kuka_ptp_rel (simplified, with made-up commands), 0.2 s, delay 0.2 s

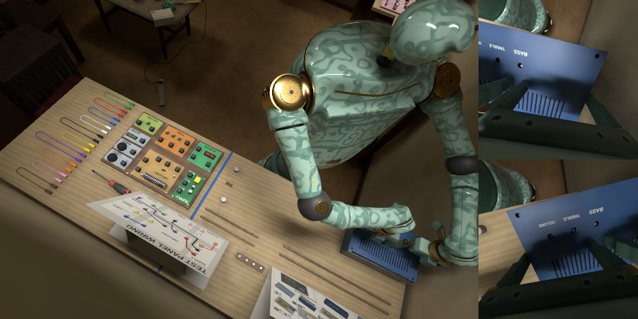R joints 66 -4 -92 72 86 -90 145, 413 105 98, 7 9 -99, 62 78 12, 110. L joints 54 31 -59 75 96 -108 31, 504 225 100, -8 -8 -99, 61 78 -11, 110. Torso joints 397. Base. Camera 464 -503 1034, -42 17 -89, 20 98 10

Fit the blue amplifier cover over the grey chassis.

R: PTP_REL {A1 0.04, A2 -0.15, A3 -0.34, A4 0.04, A5 -0.33, A6 -0.21, A7 0.26}
